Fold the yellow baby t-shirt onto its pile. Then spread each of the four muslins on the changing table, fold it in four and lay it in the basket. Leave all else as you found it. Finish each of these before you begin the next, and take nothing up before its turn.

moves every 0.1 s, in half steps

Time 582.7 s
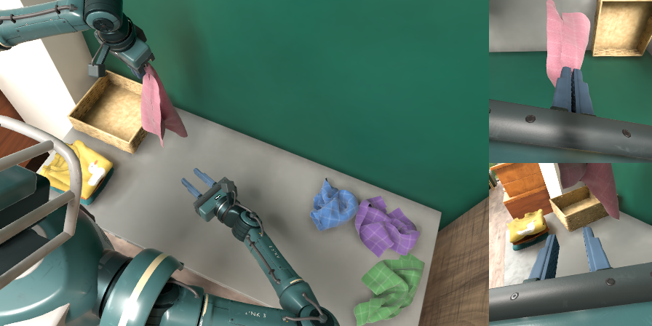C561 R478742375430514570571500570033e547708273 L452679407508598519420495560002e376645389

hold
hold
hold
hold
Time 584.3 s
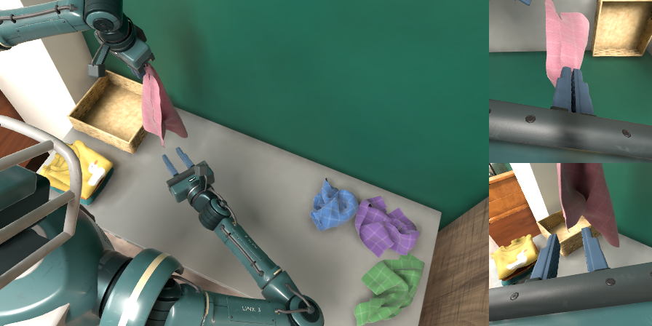C561 R466731387445511583583500556030e543723281 L452679407508598519420495560002e376645389

hold
hold
hold
hold
R493500509
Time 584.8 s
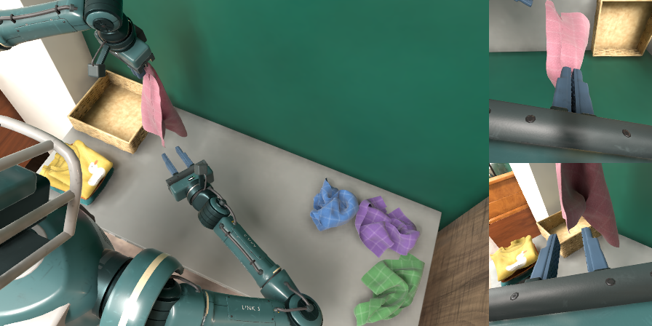C561 R466731387445511583583500556030e542724282 L452679407508598519420495560002e376645389

R486502519500500500503
R484504524
R484504524
R481504528
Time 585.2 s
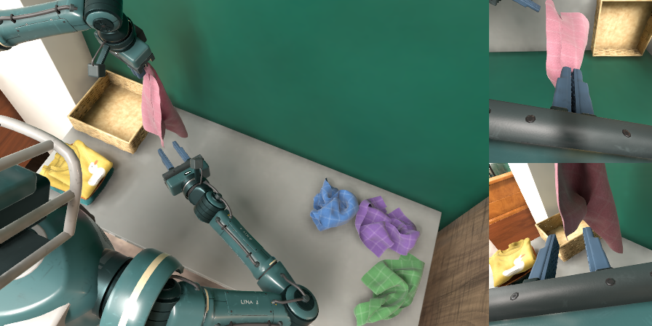C561 R463732392445511583583500556033e541727288 L452679407508598519420495560002e376645389

R480504530500500500497
R483502527
R486502519
R491502510
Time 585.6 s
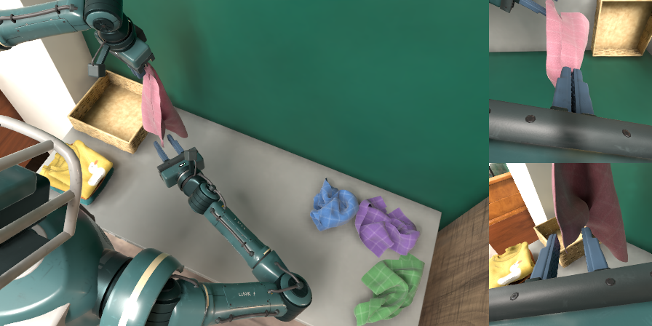C561 R459733397444511582583500556030e538730295 L452679407508598519420495560002e376645389

hold
hold
R500500500500500500470
hold
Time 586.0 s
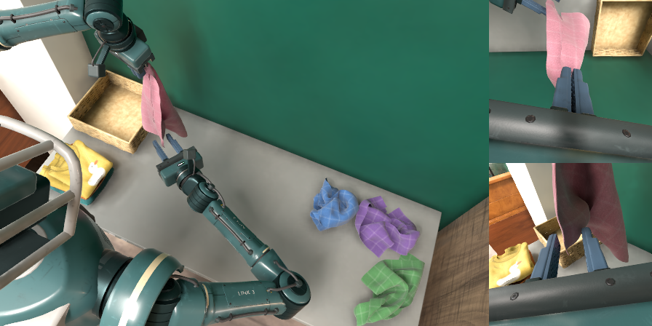C561 R459733398445511583583500556026e538730295 L452679407508598519420495560002e376645389

hold
hold
hold
hold
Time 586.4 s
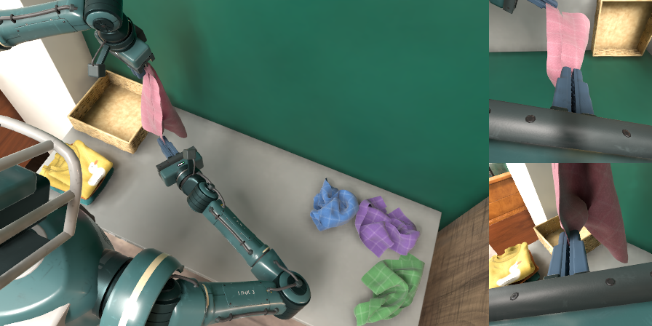C561 R459733398445511583583500556002e538730295 L452679407508598519420495560002e376645389

hold
hold
hold
hold
